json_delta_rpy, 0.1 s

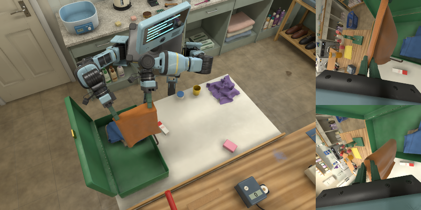R 689 -98 387, 48 50 -72, -61 -39 -69, 13. L 603 45 386, 69 13 -71, -61 -41 -68, 7. Base. Camera 1199 193 1240, -57 -10 -81, -14 99 -3

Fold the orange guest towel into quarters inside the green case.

{"right": {"position": {"x": 5.9, "y": -12.1, "z": -5.4}, "grip": 0.06}, "left": {"position": {"x": 6.1, "y": -12.2, "z": -5.5}, "rotation": {"roll": -0.5, "pitch": -0.3, "yaw": -0.1}, "grip": 0.05}}
